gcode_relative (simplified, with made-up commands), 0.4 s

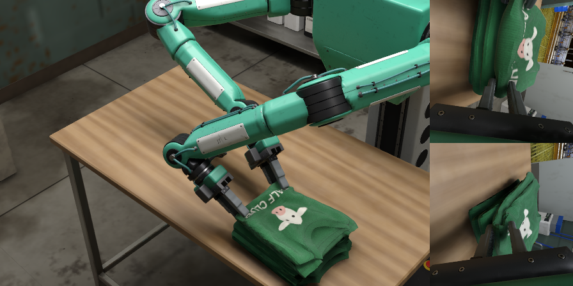R 479 25 83, 19 78 -60, 1 61 79, 26. L 617 21 82, -16 79 -59, 2 60 80, 21. Base. Camera 1412 843 1177, -53 -59 -61, -72 69 -5

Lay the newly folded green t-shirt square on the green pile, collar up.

T1 G91 G1 X0.0 Y-7.2 Z-0.2 A-0.5 B-0.1 C0.0 S25.8
T2 G91 G1 X-0.3 Y-7.3 Z-0.1 A-0.7 B-0.2 C-0.2 S26.4
